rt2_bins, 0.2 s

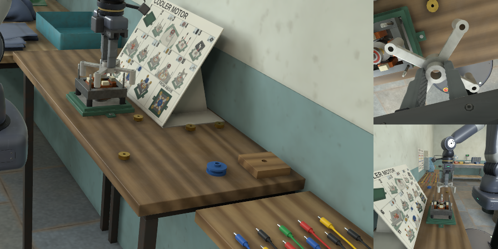R 415 128 986, 0 -1 -100, 7 -100 1, 27. Camera -128 -1303 1442, 45 81 -37, 89 -44 10

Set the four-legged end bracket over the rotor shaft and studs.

0 136 163 136 128 129 123 254
